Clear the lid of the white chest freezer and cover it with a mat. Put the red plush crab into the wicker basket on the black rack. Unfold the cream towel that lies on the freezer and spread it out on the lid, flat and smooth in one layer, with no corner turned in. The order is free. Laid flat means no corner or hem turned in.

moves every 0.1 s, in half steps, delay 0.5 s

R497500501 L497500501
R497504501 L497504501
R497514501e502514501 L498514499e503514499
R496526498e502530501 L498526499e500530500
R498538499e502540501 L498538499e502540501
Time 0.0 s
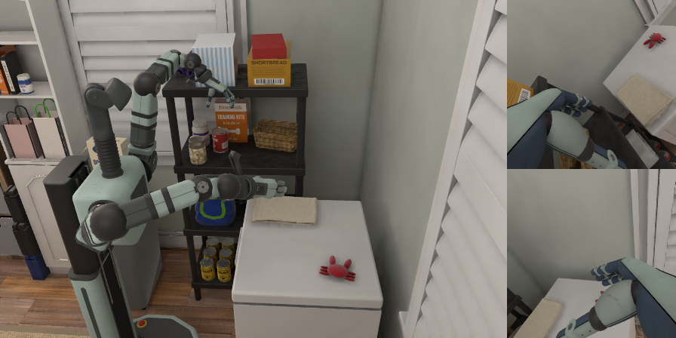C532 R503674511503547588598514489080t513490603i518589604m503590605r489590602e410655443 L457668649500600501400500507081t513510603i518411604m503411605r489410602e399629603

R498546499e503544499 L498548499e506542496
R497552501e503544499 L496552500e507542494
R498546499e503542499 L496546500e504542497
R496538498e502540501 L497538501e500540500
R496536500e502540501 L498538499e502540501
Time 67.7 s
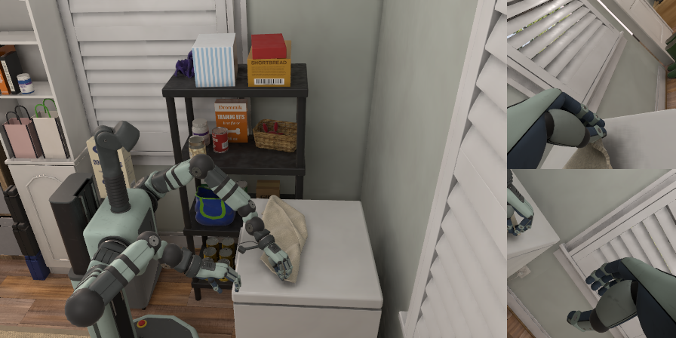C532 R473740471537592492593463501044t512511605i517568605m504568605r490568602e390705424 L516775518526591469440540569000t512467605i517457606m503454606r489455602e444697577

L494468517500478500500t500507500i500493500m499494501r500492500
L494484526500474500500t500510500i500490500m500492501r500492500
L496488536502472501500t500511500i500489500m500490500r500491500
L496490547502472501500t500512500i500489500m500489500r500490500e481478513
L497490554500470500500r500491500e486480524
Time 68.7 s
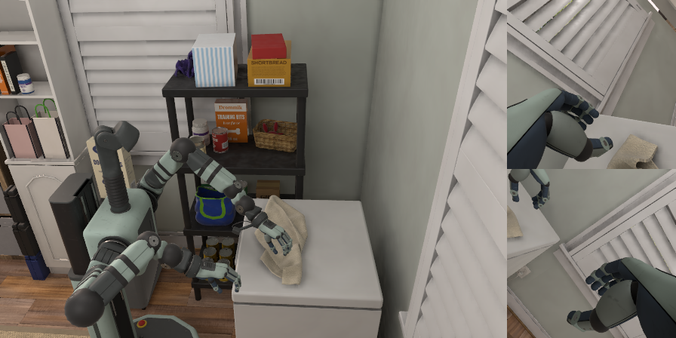C532 R473740471537592492593463501044t512511605i517568605m504568605r490568602e390705425 L514753527533592477425540552035t512484604i518437605m504437605r489438602e429680578

L503494605502472501500
L503496607502474501500
L503496607502476501500
L504498608502476501500
L504498608500476500500
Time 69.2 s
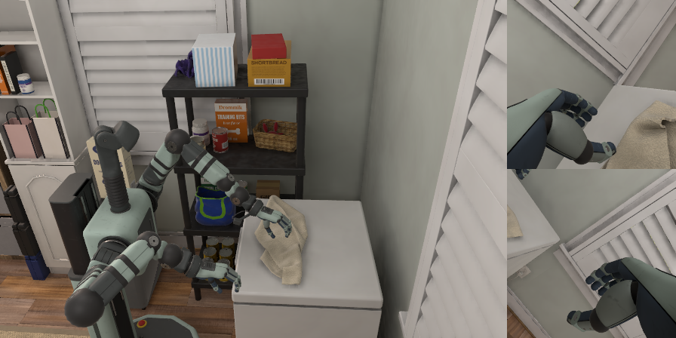C532 R473740471537592492593463501044t512511605i517568605m504568605r490568602e390705424 L515751548537592486413539529044t512489604i518433605m503432605r489432602e424674584

L504498608500478500500e500500524
L506498609500478500500e502502523
L506498609500480500500e504504533
L505500611501480503500e507504541
L504500608501480503500
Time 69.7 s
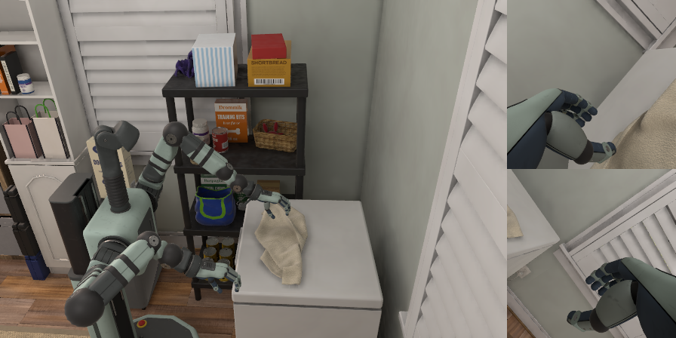C532 R473740471537592492593463501044t512511605i517568605m504568605r490568602e390705424 L516750578538592497408538507044t512489604i518433605m503432605r489432602e421671593

L505498606500482500500
L504500608500482500500
L505500602500482500500
L503500563
hold
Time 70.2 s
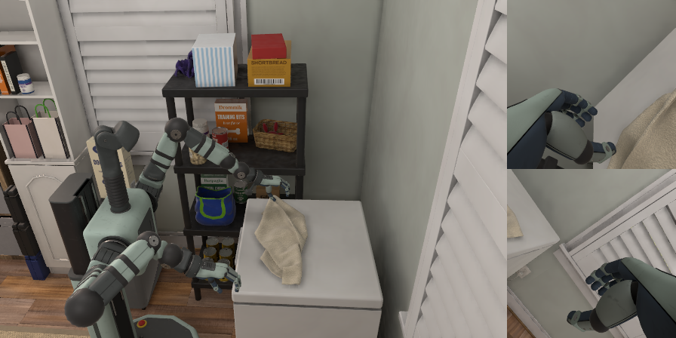C532 R473739471537592492593463501044t512511605i517568605m504568605r490568602e390705424 L518750608537593504408538488044t512489604i518433605m503432605r489432602e421672602

hold
hold
L498498499
hold
R507506512502500501500 L489504486
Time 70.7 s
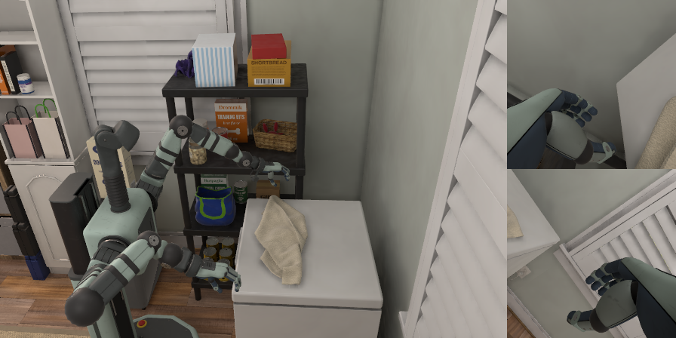C532 R473740471537592492593463502044t512511605i517568605m504568605r490568602e390705424 L519750634536593509411537475044t512489604i518433605m503432605r489432602e423674613

R523516531503498504500 L472512456498498504500
R534524545505496504500 L462518436497498505500
R539528549506496505500 L458520429496500505500
R539530554506496505500 L458520429495500506500
R540530556506496505500 L458520429495500506500
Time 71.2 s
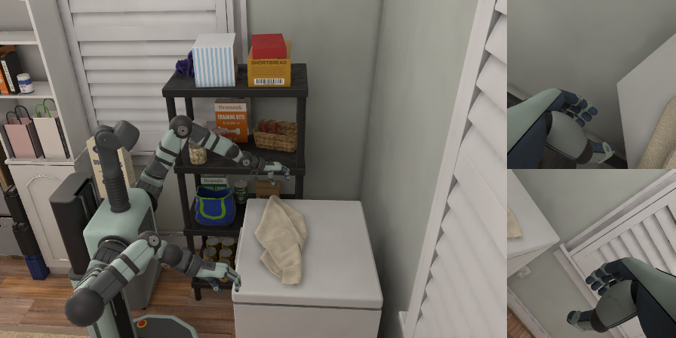C532 R473740471537592492593463501044t512511605i517568605m504568605r490568602e390705424 L519750634536593510411537475044t512489604i518433605m503432605r489432602e423674613

R543530558507496503500 L457520431495500506500
R545532559507496503500 L457520431496500505500
R548534562506496505500 L458520429497500505500
R549536565506494505500e567508549 L458520429497500507500
R550536568506494505500e567516551 L457520431495498506500
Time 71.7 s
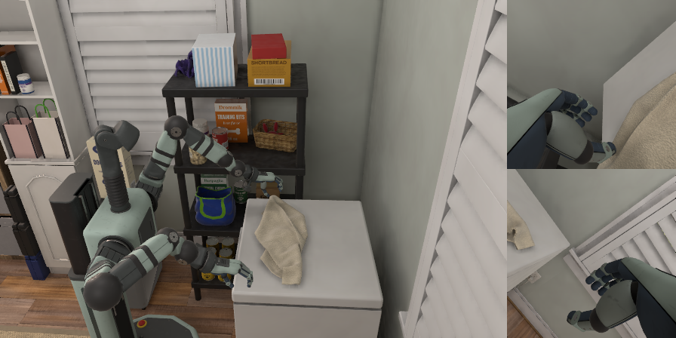C532 R482746483533594497594467502044t512511605i517568605m504568605r490568602e402698432 L510755617532594507410533473044t512489604i518433605m503432605r489432602e419671603

R553538571507496503500e566518557 L457520431495498506500
R556538575507496503500e565522564 L459520432495500506500e490504460
R559540576506496505500e563528567 L460520430496500505500e497502479
R546532561505496504500 L467516447498500504500e503502495
R520516529 L484508477e504502500
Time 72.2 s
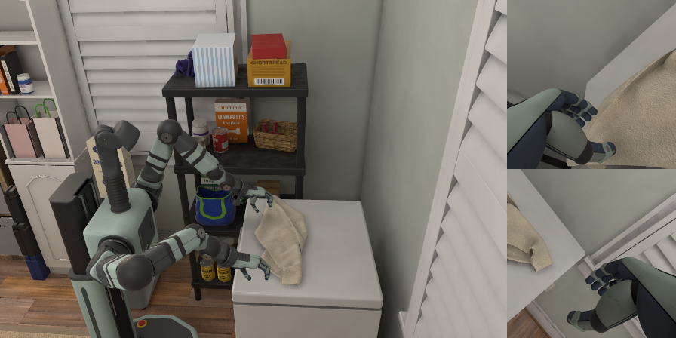C532 R495756499528596504596472505044t512511605i517568605m504568605r490568602e419696444 L499760598527596504408527472044t512489604i518433605m503432605r489432602e416669590

L494500495e504500502
Le504500502
hold
hold
R499500502
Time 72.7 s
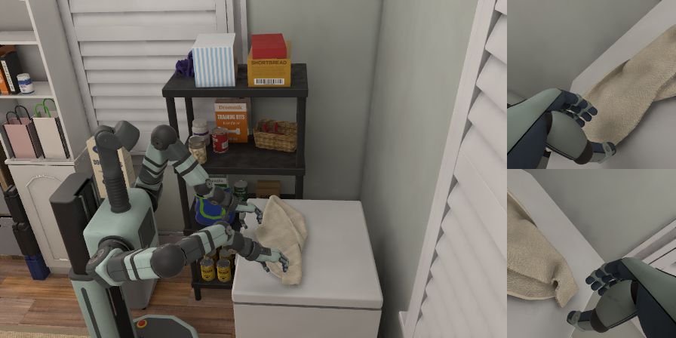C532 R510766519523597510597477507044t512511605i517568605m504568605r490568602e436702461 L489766580522597500407521470044t512489604i518433605m503432605r489432602e413669581

L502500501
hold
hold
hold
R508512502499500506500 L506514505497500505500
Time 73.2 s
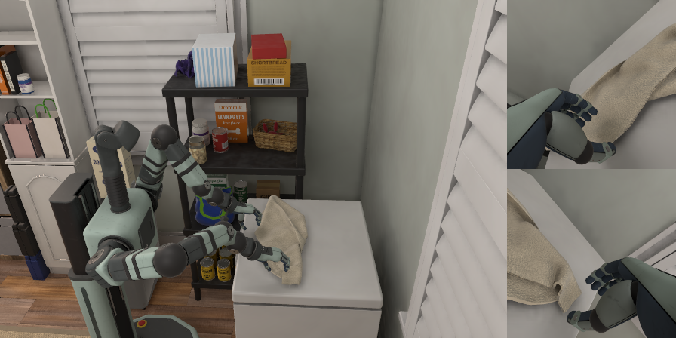C532 R511766519523597511597476507044t512511605i517568605m504568605r490568602e436702461 L488766579522598500407521470044t512489604i518433605m503432605r489432602e413669581

R519526502499500513500 L515528511496500509500
R525532503498500514500 L521534512495500511500
R521530503498500514500 L517530510497500512500
R514528502498500514500 L510528507497500512500
R508526502497500512500 L507528503495500511500
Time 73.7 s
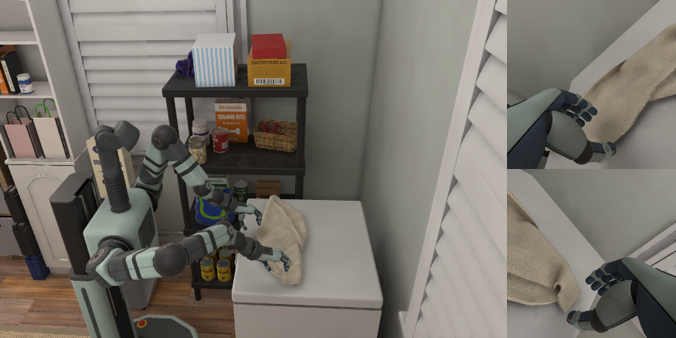C532 R511767519522597511597477507044t512511605i517568605m504568605r490568602e436702461 L488766579522598500407521470044t512489604i518433605m503432605r489432602e413669581

R506526501498500508500 L506528501
R504526500 L504528502499500502500
R501526498 L502526501
R498524499 L500522500
R499514502 L498514499
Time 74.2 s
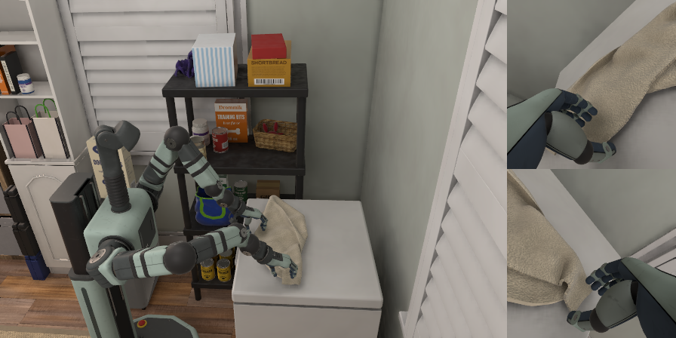C532 R516775520509599509599491507044t512511605i517568605m504568605r490568602e441706468 L493775581511599496405509469044t512489604i518433605m503432605r489432602e423673586

hold
hold
R498502499
hold
R497506501 L498506499m500501501
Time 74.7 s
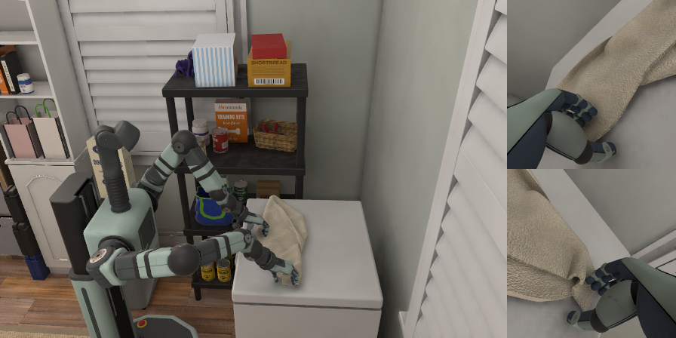C532 R517782520506599508600493507044t512511605i517568605m504568605r490568602e443710470 L494782581509600495405507469044t512489604i518433605m503432605r489432602e429677586

R497510501 L500510500
hold
R500508500499500502500
L497510501
Ri501500500
Rt500502500i500498500m500499500r500498500 Lt501498501i500501501m500503500r500502500
Rt500503500r500495500 L500508500t500497500i500501500m500502499r500505500
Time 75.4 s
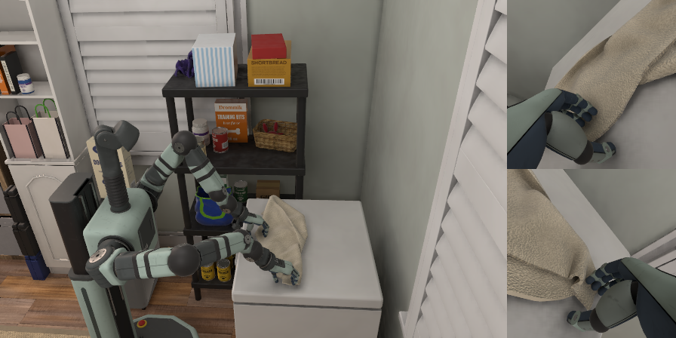C532 R517782520507599508599492507044t512511605i517568605m504568605r490568602e443710470 L494782581509599495405507469044t512489604i518433605m503432605r489432602e430678586

R500506500t501508499i500496500m500498500r500494500 L500506500t501491499i500504500m500503499r500506500
Rt501515498i500492499m500496500 L502506501t501485498i500507499m500505499
R501506498t501515498i500491499m500496500r500497500 Lt501484498i500507499r500503500
Rt501515496i500489498m500493499r500497500 L503504504t502481496i500509498m500506499r500503500
Rt499495501i500500501m500500501r500499500 Lt501489498i500507499m500506500r500504500
R496504498t499495502m500498501r500496500 L499502502t501489497i500509499m500507499r500504500
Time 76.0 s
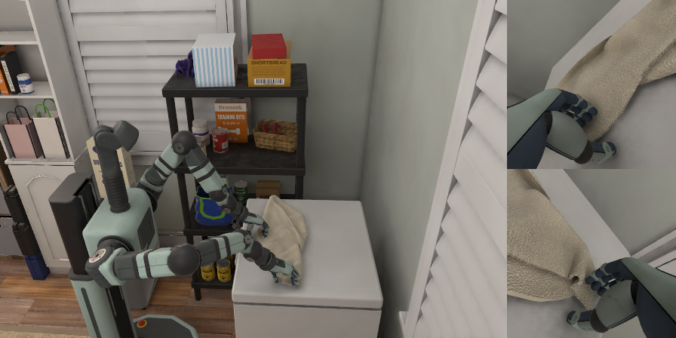C532 R517782520507599508599492507043t512511605i518567605m504567605r490566602e443711470 L494782581509600495405507469044t512489605i517433605m503433606r489434602e430678586

Rt499495503m500497501r500495500 Lt500492498i500507499m500507499r500504500
R499506497t500501501i500501500 Lt500493498i500507499m500508499r500505500
R501506498t500504500m500494500r500495500 L500502500t500495499i500505499r500506500
Rt500504500r500496500 L500502500t500495499i500505499m500505500r500506500
R499506497m500495500 L500504500t500494498i500506498m500505499r500506500
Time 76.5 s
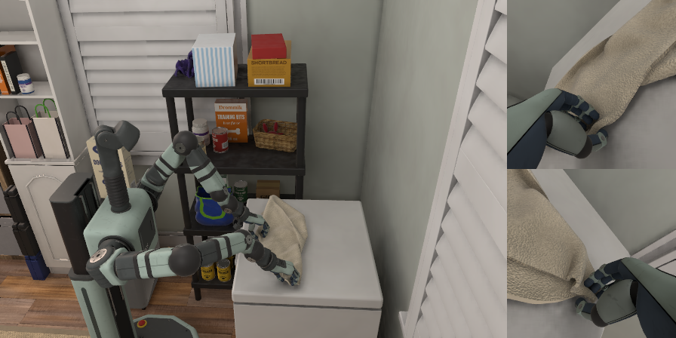C532 R518783520507599508599492507021t514528602i518561605m504562604r490561602e443711470 L495783582509599495405507469018t514471601i518443604m503438604r489440602e430678586

Rt500504500m500499500r500497500 Lt500493498i499506499
Rt500503499i500498500m500498499r500501500 Li499507498m500504499r500505499
R499506497t501510497i500493499m500496499 Lr501505498
Rt502516494i500489498m500493498 Lt501492497i500508498m500504500
Rt502516493i499489497
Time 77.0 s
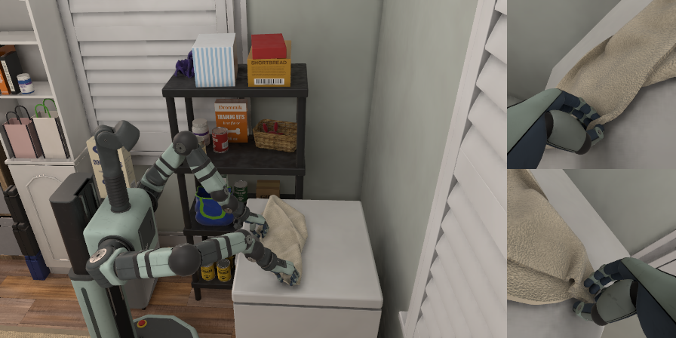C532 R519782520507599508599493507023t513525604i518561605m504560606r490554602e443711470 L496782582509599496405507469004t514464601i518449603m503446604r489445603e430678586

Rt501511496i499491498m500495499r500499500 Lt501491497
Ri499493498m500496499 Lt501490496i500509497m500504499
L497504501
R496504498i500492498m500496499r500498500 Lt501490496
Rt501506497i500491498 Lm500504499
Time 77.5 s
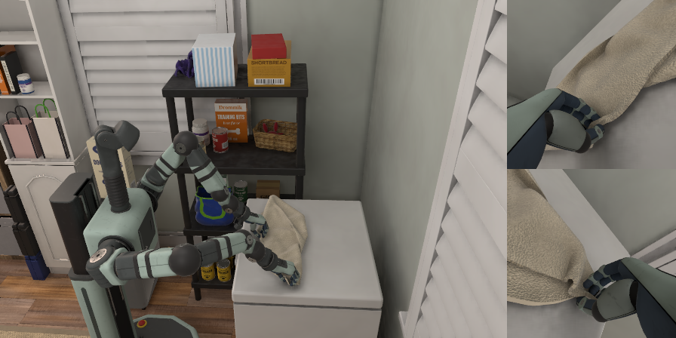C532 R519782519507599508599493507009t514535602i518557605m504557605r490554602e443711470 L496783582509599496405507469002t514464601i517450604m503450604r490449602e430678586

Lt500489496
L496504500i499510497
R496500498498500499500t500507497m500496499r500499500 L496500500500500500500m501504499
R491484500497500492500 L495480502503500493500t500489495m501505498
R487466500497502483500 L495456506508500484500t500488495i499511496
R482450500497502479500i500491497 L496428509509500480500
R482446500498500481500e483478483 L496414514509500480500
R487456500498500486500e488486488 L498416514508500479500
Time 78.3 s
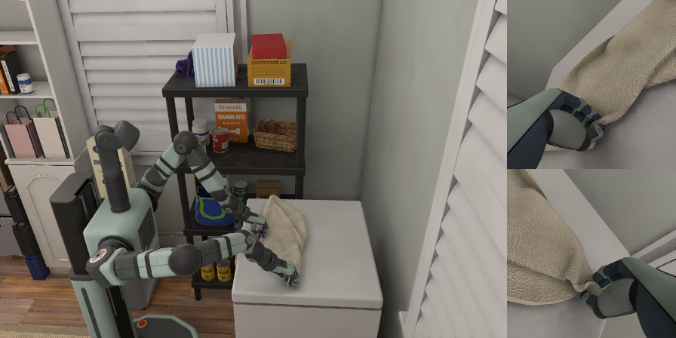C532 R519783519507599508599493507000t514541600i518555605m504553604r490551602e443711470 L496782582509599495405507469000t514464602i518450605m503451604r490451601e430678587

R491472500499500488500 L500424513508500479500
R492480503498500490500 L502426514509500482500m500505498
R491482500499502493500 L500426513509502482500
R491482500499502493500 L499424515509502480500
R491484500498500490500 L503424517509500480500i499512496e473484543
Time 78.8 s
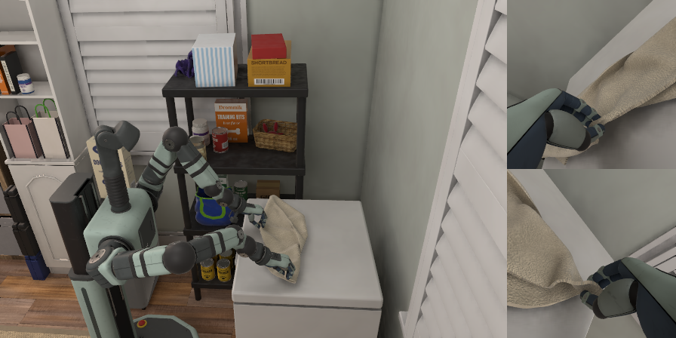C532 R516773519520598506598479507000t514541600i518554605m504552604r490550602e440705467 L496768584522597502407522470000t514463602i518450605m504452604r490452601e420672584

R493488501498500490500 L505424518509500482500e498490598
R494492504499500493500 L507422519507500481500t501488495e507500616
R496494505499500493500t501508497 L507422523508500479500e507510603
R496494500500500491500 L504426520509500482500i500513495e506514580
L501452512506500487500e506510545
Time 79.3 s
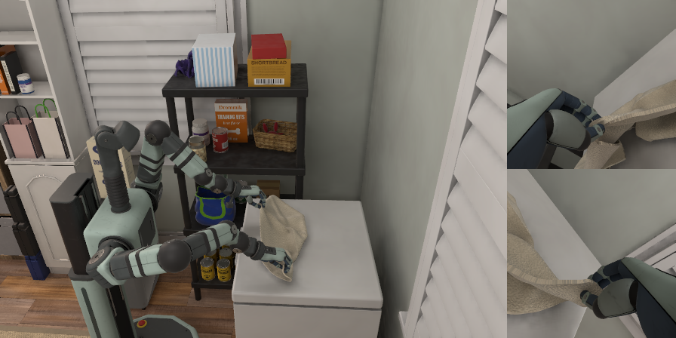C532 R515767519529596504595471506000t514541600i518554605m504552604r490550602e438702466 L497747588540591509413541474000t514463602i518450605m503452605r490452601e405666585

R497502492498502499500i499490497m500496499r500499500
hold
Lt499487494
L497498505500498500500
R499506493
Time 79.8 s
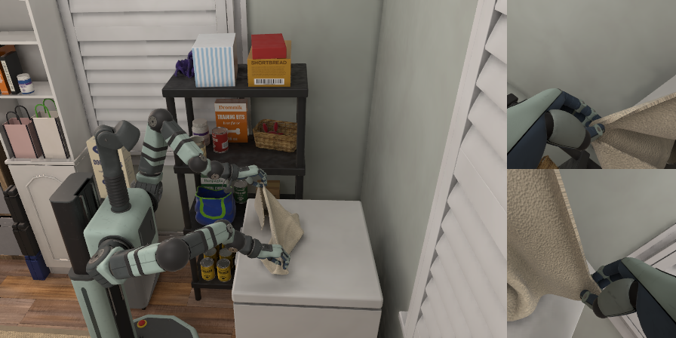C532 R514764521537593504593463507000t515541600i518555605m504552604r490550602e437701465 L499726593555582515421557477000t514463602i517450606m503452605r490452601e404666611

hold
hold
Lm500504498
hold
hold
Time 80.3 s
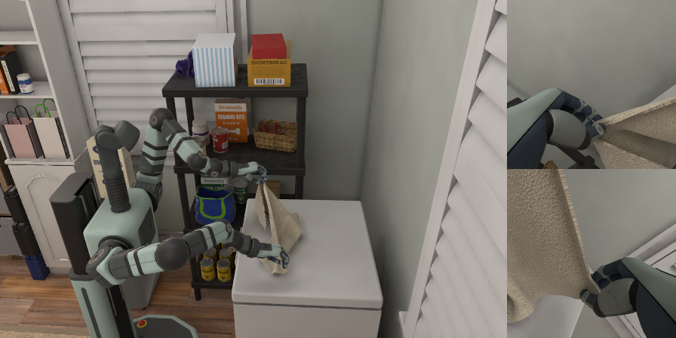C532 R514764521538593504592462507000t515541601i519555605m504552605r490549602e437701465 L500724593557581515422559478000t516464602i518450606m503454604r490452601e405666613

hold
hold
hold
hold
hold
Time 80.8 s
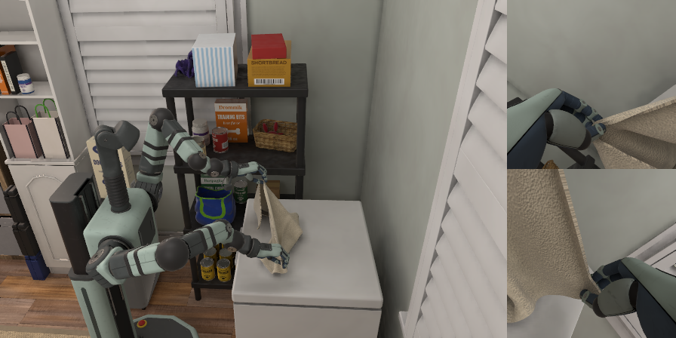C532 R514764521538593504592462507000t515541601i519555605m504552605r490549602e437701465 L500724593557581515422559478000t516464603i518451606m503454604r490452601e405666613

hold
hold
hold
hold
hold
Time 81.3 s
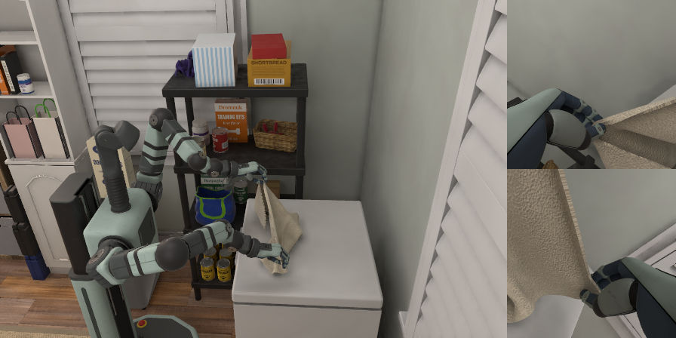C532 R514764521538593504592462507000t515541601i519555605m504552605r490549602e437701465 L500724593557581515422559478000t516464603i518451606m503454604r490452601e405666613

hold
hold
hold
hold
hold
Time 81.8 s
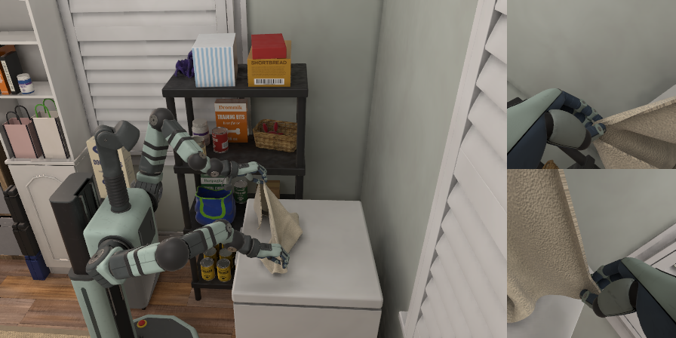C532 R514764521538593504592462507000t515541601i519555605m504552605r490549602e437701465 L500724593557581515422559478000t516464603i518451606m503454604r490452601e405666613

hold
hold
hold
hold
hold
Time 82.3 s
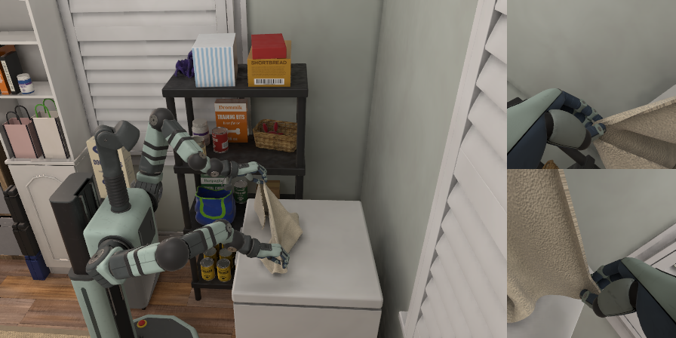C532 R514764521538593504592462507000t515541601i519555605m504552605r490549602e437701465 L500724593557581515422559478000t516464603i518451606m503454604r490452601e405666613

hold
hold
hold
hold
L492524503e523510507
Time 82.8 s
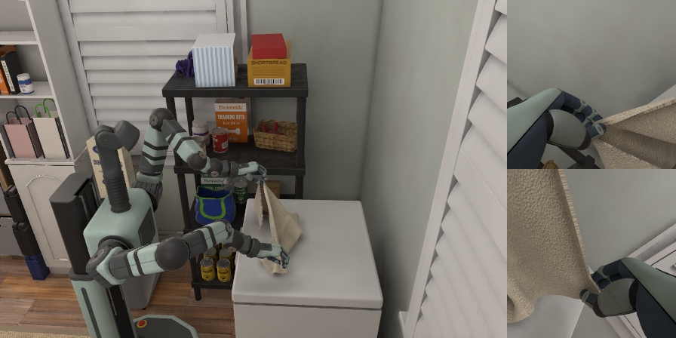C532 R514764521538593504592462507000t515541601i519555605m504552605r490549602e437701465 L500724593557581515422559478000t516464603i518451606m503454604r490452601e405666613

L491546500e548520511
L503552495e559524506
L518548491e559522488
Rt500508496 L533546487
L544546481
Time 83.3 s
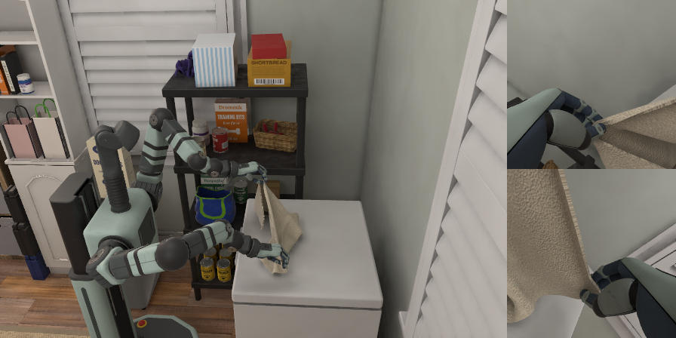C532 R514764521538593504592462507000t515541601i519555605m504552605r490549602e437701465 L500724593557581515422559478000t516464603i518451606m503454604r490452601e405666613

Ri499489497 L556554475499504502500
L566562472498510504500
L572564470499512506500e562546485
Rm500496498r500499500 L572564470499512506500e558548481
L568562468497512505500
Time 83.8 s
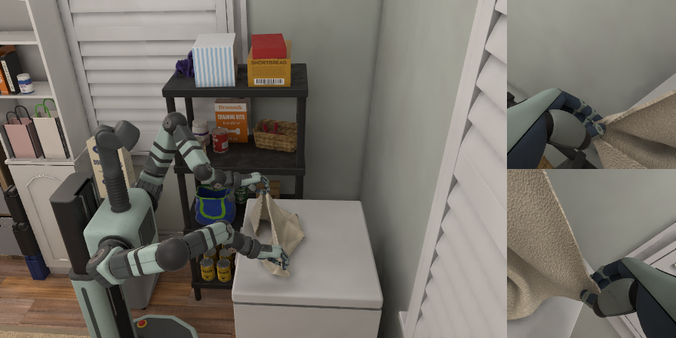C532 R514764520537593503593463506000t515541601i518555605m504552605r490549602e437701465 L503737592557581516422559478000t515464602i518450606m503454604r490452601e418672612

L563558470498512504500
L559554473498510504500
L553552476498510504500
L543544478498510504500
L534534483498510504500t499489495i499511496m501503499
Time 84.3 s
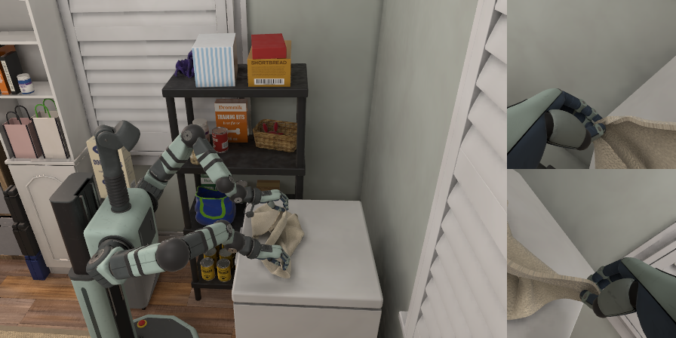C532 R514764520537593503593463506000t514541601i518554605m504551604r490549602e437701465 L522753584554583512418555483000t515464602i518450606m503454604r490452601e435683606

L522520491t499492497i499510497m500502500
L513510495499504502500t499493497i500509497m500501500r499499500
L508502497t498496499i500506498m500499500
Lt498502501i500503499m500498501r500499501
L500498500t497509502i500497500m500493501r500496501
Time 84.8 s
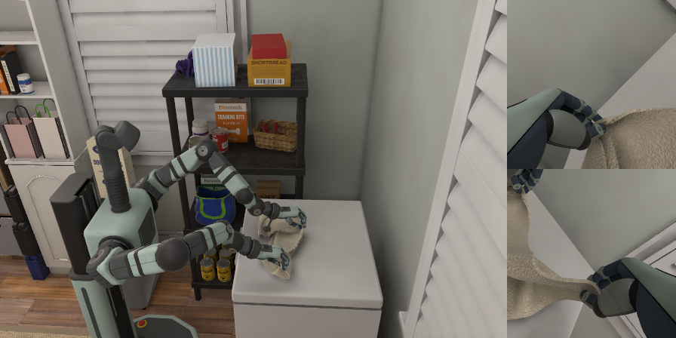C532 R514764520537593503593463506000t514541601i518554605m504551604r490548602e437701465 L538768577551586506415551491000t515464602i518450606m503454604r490452601e446696602

L500496500t497506502i500500499m500497501r500499501
L500496500t498509501i500496500m500495501r500496500
L500494500t499502500i500499500m500499500r499500500
L500492500t500504499i500496500m500496499r500497500
L500490500t500499500i500499500m500500499r500501500
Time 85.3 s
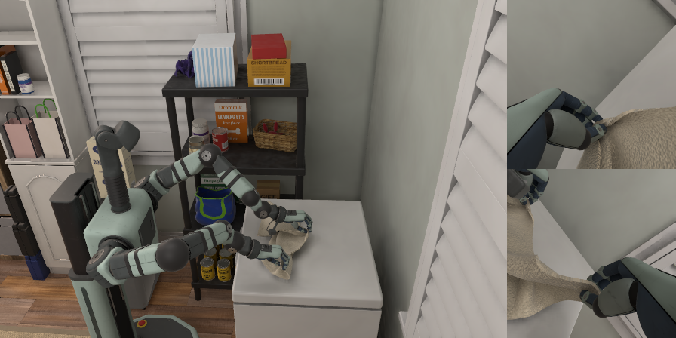C532 R514764520537593503593463506000t514541601i518554605m504551604r490548602e437701465 L542771575550587503414550494001t515465603i518451606m503453604r489451601e449699601

L498482499t500503500i500497500m500497500r500497500
L496470500t500502500r500498500
L491454500t500505500i500495500m500495501r500494500
L488442501t501501500i500499500m500499500r500499500
L481442502499498502500t501503500i500497500m500497500r500497500
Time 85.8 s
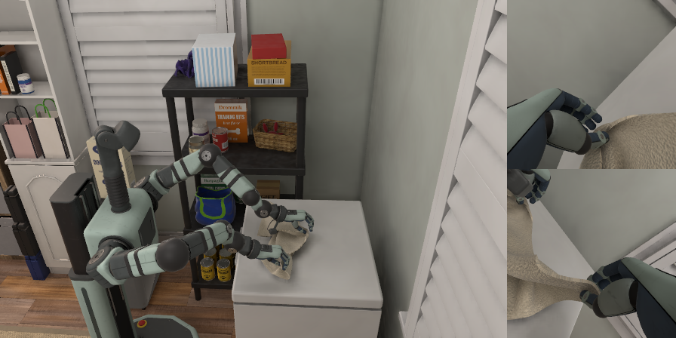C532 R514764520537593503593463506000t514541601i518554605m504551604r490548602e437701465 L543770575550587503414550494014t512474605i518448605m503448605r489447602e449699601

L471452504498494504500t500506500i500495500m500494500r500494500
L457472506495484506500t500509500i500491500m500491500r500491500
L443490509492476512500t500509500i500491500m500491500r500491500
L426496512491474514500
L414498515492474512500
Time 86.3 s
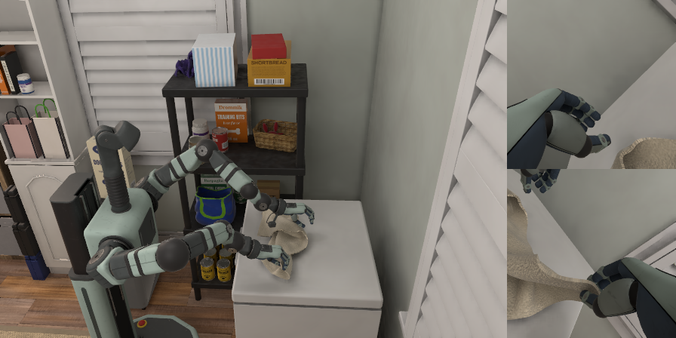C532 R514764520537593503593463506000t514541601i518554605m504551604r490548602e437701465 L542761575550587503414550494022t512478605i518443605m503444605r489443602e445693602

L412498514492474512500
L417502512491474514500
L425510509492476512500
L433518506493476510500
L438530504493476510500e503500488
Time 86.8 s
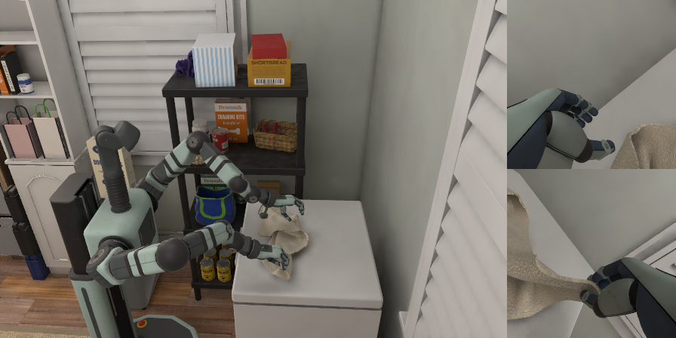C532 R514764519537593503593463506000t514541601i518554605m504551604r490548602e437701465 L528754577542590506412542477041t513487605i518434605m503434605r489433602e438685602

L441540503491478509500
L443550504491478509500
L448550502493480510500
L468530503497488505500
L488510501499496502500
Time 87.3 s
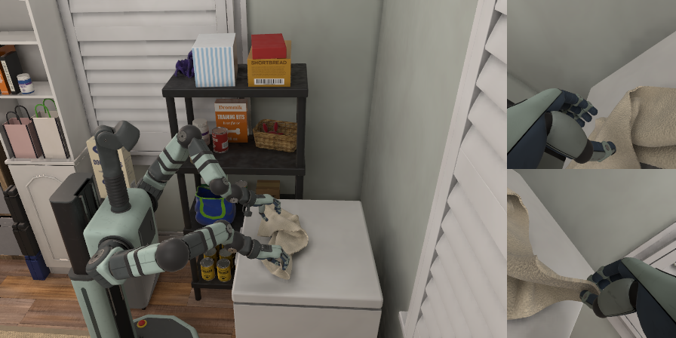C532 R514764520537593503593463506000t514541601i518554605m504551604r490548602e437701465 L507756581531595507417531454043t513488605i518433605m503433605r489432602e431679600

hold
hold
hold
L498500499
L496500498
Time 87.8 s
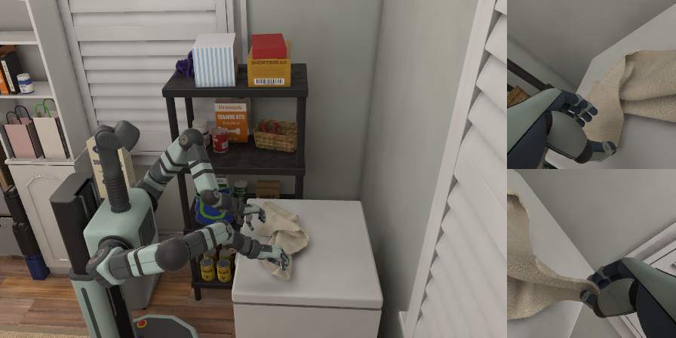C532 R514764519537593503593463506000t514541601i518554605m504551604r490548602e437701465 L493767581523597506425521438043t513488605i518433605m503433605r489432602e434681596

hold
hold
hold
hold
hold
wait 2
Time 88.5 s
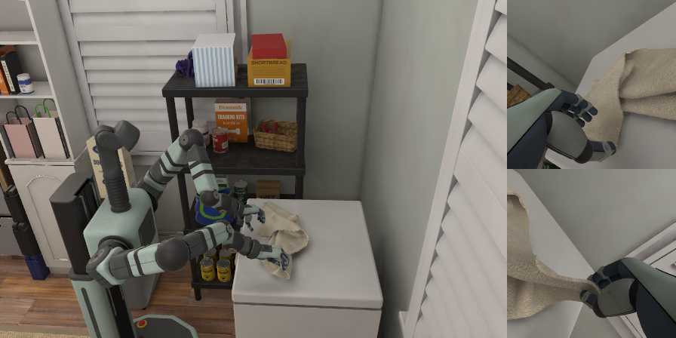C532 R514764519537593503593463506000t514541601i518554605m504551604r490548602e437701465 L493768581523597505425521437043t513488605i518433605m503433605r489432602e434681596

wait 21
L502512510497498505500
L505524518496498509500
L507528519493500510500
L508528517493500510500
L506526511495500511500
L504526506495500511500
L504526502497500507500
L502526501
L500526500
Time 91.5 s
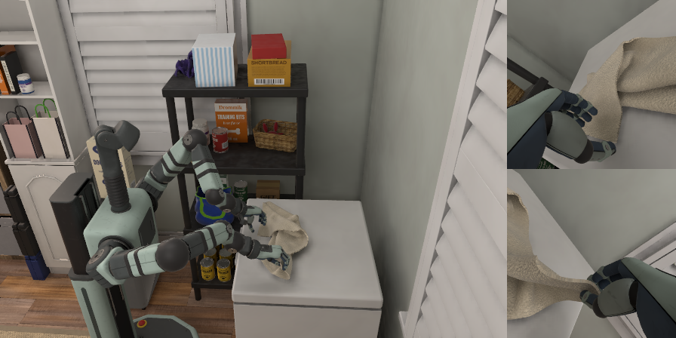C532 R514764520537593503593463506000t514541601i518554605m504551604r490548602e437701465 L494773584516599502424514436043t513488605i518433605m503433605r489432602e436683600

L500524500
L500516500
hold
hold
hold
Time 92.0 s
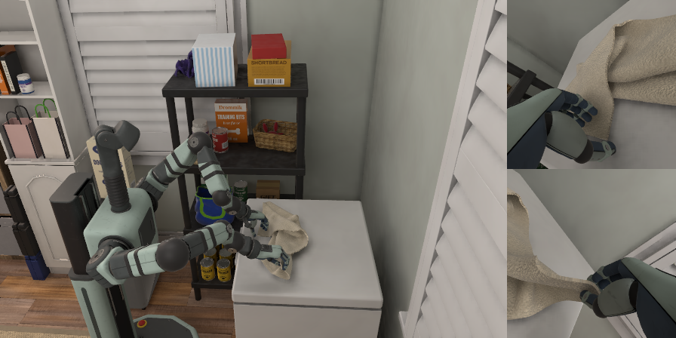C532 R514764520537593503593463506000t514541601i518554605m504551604r490548602e437701465 L496780585510600499423507436043t513488605i518433605m503433605r489432602e440687602

hold
Lt501501500m500499500
hold
hold
Lm501499500
hold
Lt501501500
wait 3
Lm499499501
hold
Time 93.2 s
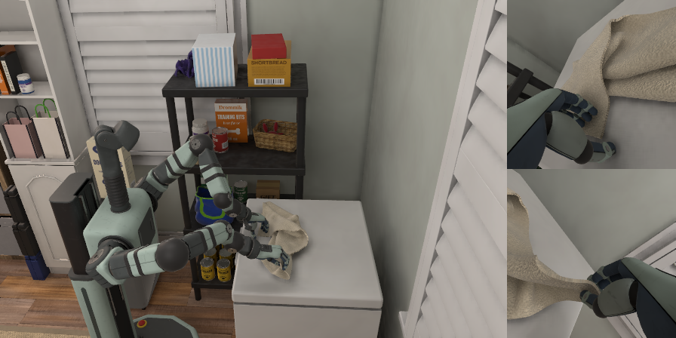C532 R514764519537593503593463506000t514541601i518554605m504551604r490548602e437701465 L496783585510600499423507436044t512489604i518433605m503433605r489432602e442689602

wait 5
Lt502501500m500499500
Lt501500500i500501500m500501500r500501500
Lt501499500r500503500
L499504502t501493500i500504500m500502500r500506500
Lt501487499i500507499m500504499
L501504503t502481497i500509499m500506499
Lt501482497i500508499m500507499r500503500
Lt501486497i500508499m500508499r500505500
L497502501t501490497i500508498m500508499r500505500
L497502501t501492498i499508498m500509499r500505500
L500502500t500494499i499507499m500508499r500505500
L500502500t500496499r500505500
Lt500496499i500505499m500506499r500505500
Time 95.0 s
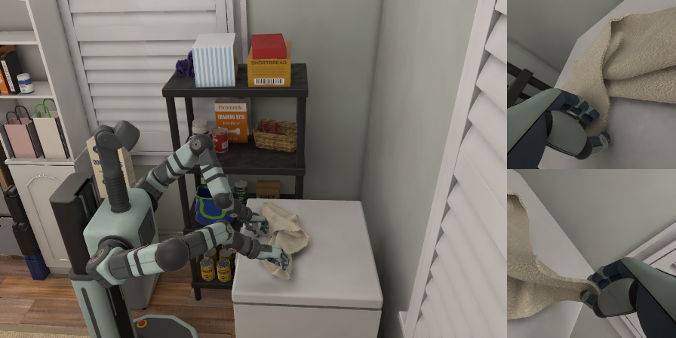C532 R514764520537593503593463506000t514541601i518554605m504551604r490548602e437701465 L497783586510599499424507436022t514473602i518441605m503437605r489439602e442689602

L497502501t500494498i500506499m500506499r500505500
Lm500506499
L498502499t500493497i500506498r500504499
Lt500492497i500507498m500504499r500504499
Lm500504500
